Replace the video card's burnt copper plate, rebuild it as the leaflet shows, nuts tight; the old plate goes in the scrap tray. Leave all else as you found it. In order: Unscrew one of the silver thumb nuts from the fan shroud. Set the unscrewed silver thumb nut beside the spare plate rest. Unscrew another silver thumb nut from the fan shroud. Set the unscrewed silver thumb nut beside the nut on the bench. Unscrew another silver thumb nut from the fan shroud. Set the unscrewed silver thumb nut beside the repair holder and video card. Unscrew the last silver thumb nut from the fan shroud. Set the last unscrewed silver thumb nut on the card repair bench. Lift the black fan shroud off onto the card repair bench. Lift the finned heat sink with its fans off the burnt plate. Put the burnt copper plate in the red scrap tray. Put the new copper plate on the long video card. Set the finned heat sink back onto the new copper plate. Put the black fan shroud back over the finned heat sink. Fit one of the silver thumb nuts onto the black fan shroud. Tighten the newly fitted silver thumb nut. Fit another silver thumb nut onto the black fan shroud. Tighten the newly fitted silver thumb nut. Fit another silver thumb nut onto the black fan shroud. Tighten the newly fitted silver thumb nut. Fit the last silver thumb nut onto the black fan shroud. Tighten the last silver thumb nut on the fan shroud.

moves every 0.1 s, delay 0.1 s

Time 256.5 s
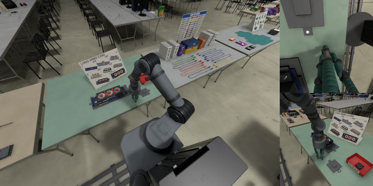C553 R495694373500600500592500461028e517572348

hold
hold
hold
hold
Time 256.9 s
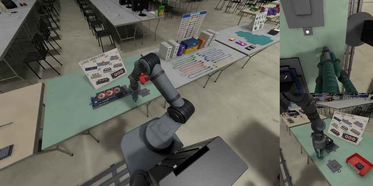C553 R495694373500600500592500461020e517572348

hold
hold
R500500500500500500490
R500499500500499500500
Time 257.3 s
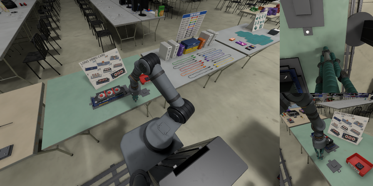C553 R495694372500600500592500461019e517572348

R500492500500497500500
R499482501500493500500
R496472503500479500500
R491466507500465500500
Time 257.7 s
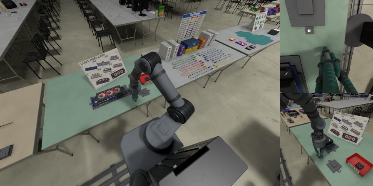C553 R494690373500600500594501466019e518569347

R484470513500456499500
R477477518500451499500e490497505
R473485522499450499500
R472491523500450500500
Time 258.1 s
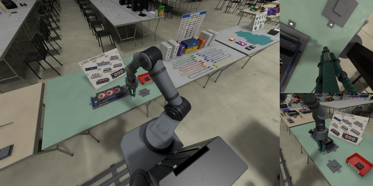C553 R488678378500600500596500527019e517564346

R470496524500449501500
R470499523500450501500
R470501524501453500500
R472504523501458500500
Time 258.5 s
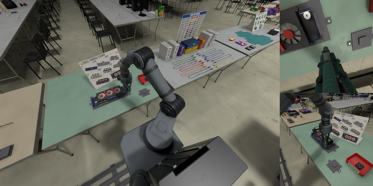C553 R476675388500600499553501585018e508567353

R479508517501469500500
R488511510501481501500
R495508504501491501500
hold
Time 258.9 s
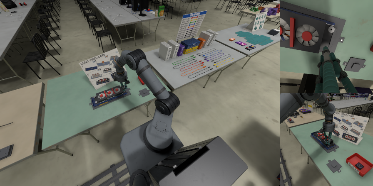C553 R467678395501600500508500600018e500573359

hold
hold
R501505500
R501509500
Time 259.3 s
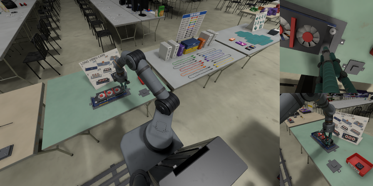C553 R466679395500600500505500600018e500574359

R500511501
R500509501
R500507500
R500506499
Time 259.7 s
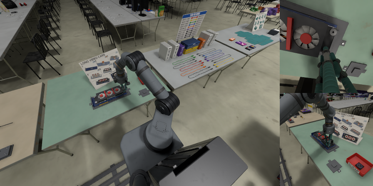C553 R466683396500600500505500600018e499576360

R500506500
R500505500
R500505500
R500505500
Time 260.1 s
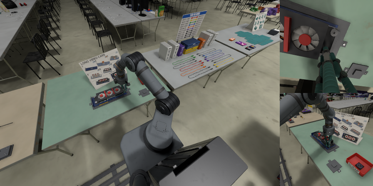C553 R466686395500600500505500600018e499578360

hold
hold
R500500500500500500510
R500500500500500500506
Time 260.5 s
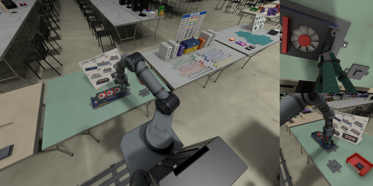C553 R466687395500600501505499600019e498578361

hold
hold
hold
R500497500
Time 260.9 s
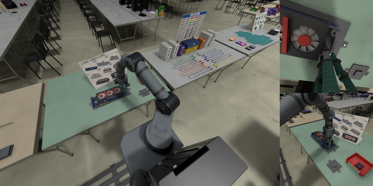C553 R466687395500600501505499600025e498578361

R500494500e503500498
R500492500
R501492499
R500495500
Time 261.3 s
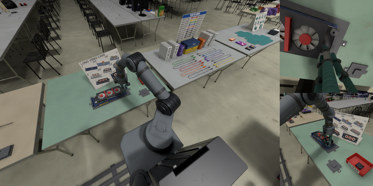C553 R466684395500600501505499600025e499578360

hold
hold
hold
R500500500500500500486
hold
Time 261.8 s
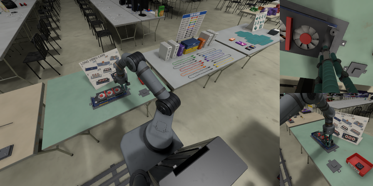C553 R466684395500600501505499600025e500577360

hold
hold
hold
hold
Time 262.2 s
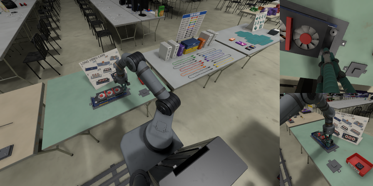C553 R466684395500600501505499600011e500577360

R500503500
R500507500
R500508500500513500500
R500506500500536500500
R500506500499553500500
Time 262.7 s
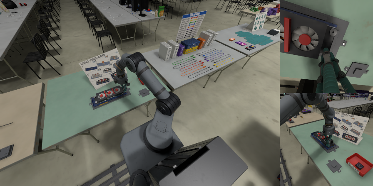C553 R466685396500600501513499599011e499578360

R500507500499559500500
R500508500500560500500
R500508500500559499500e499506500
R500508501499559499500e501507500
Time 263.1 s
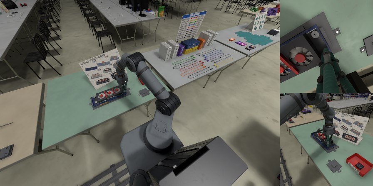C553 R466685396500600501581500558011e499578361

R500508501499560500500e502507501
R500508501500560500500e502507500
R500508501500560499500
R500508501500560499500
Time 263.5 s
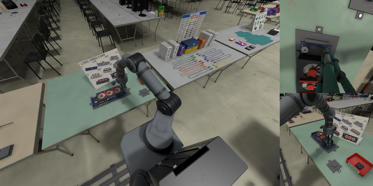C553 R466684396500600500597500474011e500579360

R500508501500559500500
R501508501500559500500
R501508501500559499500
R501508501500559499500
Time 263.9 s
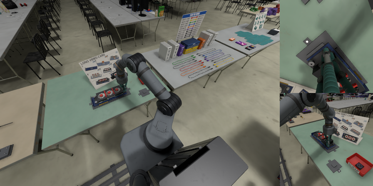C553 R466684396499600500541501409011e500579360

R501508501500560499500e502507499
R501508500500560500500e502510500
R501508500500560500500
R501505500499546499500
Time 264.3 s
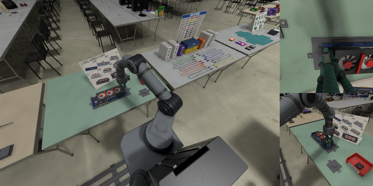C553 R466685396500600501456500410011e501581360

R501500500499523499500
R501497500500493500500
R501497500500463500500
R500498500500446500500
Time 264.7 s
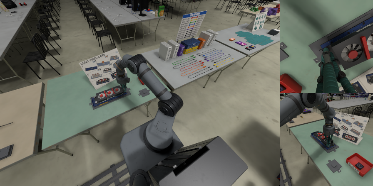C553 R467684395500600500428500431011e502580359

R499501500500440500500
R500501500500440500500
R500499500500440500500e499500500
R500499500500440500500
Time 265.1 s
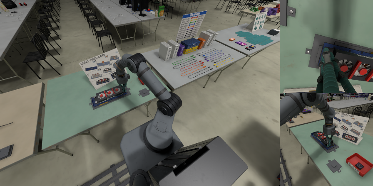C553 R466684395500600500504500400011e500579359

R500500500499440500500
R500501500499440500500
R500501500500440501500
R500500500500440501500
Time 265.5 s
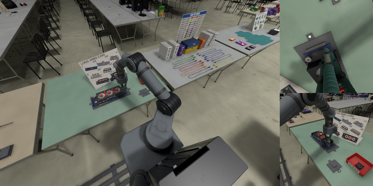C553 R466684395500600500580500441011e500578360

R500500500500440500500e500502500
R500500500500440500500
R500500500499440500500
R500500500499440500500
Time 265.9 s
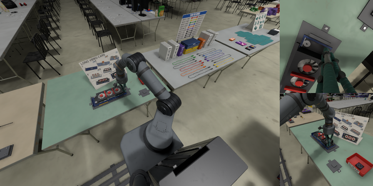C553 R466684395500600501597500526011e500578359

R500500500500440500500
R500500500500440500500
R500500500500441500500
R500500500500440500500e501502499
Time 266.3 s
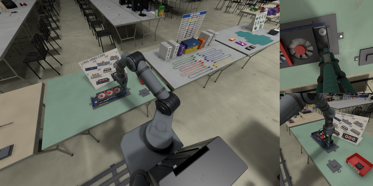C553 R466684395500600500540500592011e499577360

R500500500500440500500
R500500500499440500500
R500500500499440500500
R500501500500440500500
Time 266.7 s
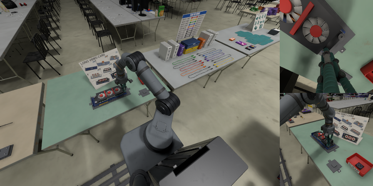C553 R466683396500600500453500588011e499577360

R500500500500440500500
R500500500500440500500
R500500500500440500500
R500503500500453500500e500502500
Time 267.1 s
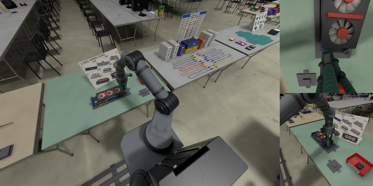C553 R466683396500600500402500519011e499576360

R500507500500478500500
R500508500500508500500
R500506500500537500500
R500506500500555500500
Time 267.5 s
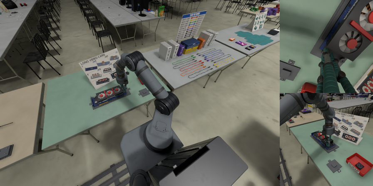C553 R466685396500600501401500483011e498577361

R500506500499561500500e501505501
R500506500499561500500e501506501
R500506500500561499500e500507500
R500506500500561499500
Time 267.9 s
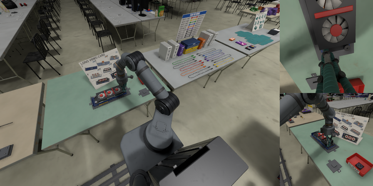C553 R466684396499600500422499562011e499577361

R500506500500561500500
R500506500500561500500
R500506500499561500500
R500506501499561500500
